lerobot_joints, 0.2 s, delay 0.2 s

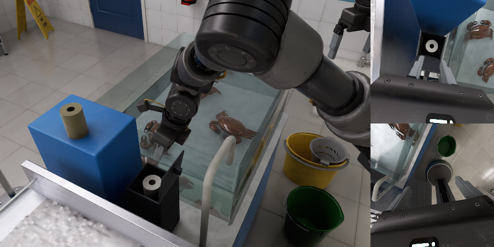R joints 153 -8 -118 102 -34 52 -148, 383 55 1241, 0 0 -100, 0 -100 0, 110. L joints 0 131 -37 124 -33 -1 -17, 326 628 1065, 23 22 -95, 71 -71 0, 41. Torso joints 783. Camera -232 734 1652, 72 -22 -66, -29 -96 0
{"right_j1.pos": 152.6, "right_j2.pos": -8.4, "right_j3.pos": -118.5, "right_j4.pos": 101.8, "right_j5.pos": -34.1, "right_j6.pos": 52.4, "right_j7.pos": -148.3, "right_grip.pos": 100, "left_j1.pos": 0.0, "left_j2.pos": 130.6, "left_j3.pos": -37.4, "left_j4.pos": 123.6, "left_j5.pos": -33.4, "left_j6.pos": -1.1, "left_j7.pos": -16.9, "left_grip.pos": 37, "t1.pos": 783.0}

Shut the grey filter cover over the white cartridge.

{"right_j1.pos": 152.6, "right_j2.pos": -8.5, "right_j3.pos": -118.6, "right_j4.pos": 101.6, "right_j5.pos": -34.1, "right_j6.pos": 52.5, "right_j7.pos": -148.4, "right_grip.pos": 100, "left_j1.pos": 4.7, "left_j2.pos": 128.6, "left_j3.pos": -44.2, "left_j4.pos": 137.5, "left_j5.pos": -32.3, "left_j6.pos": -19.1, "left_j7.pos": -14.0, "left_grip.pos": 37, "t1.pos": 782.9}
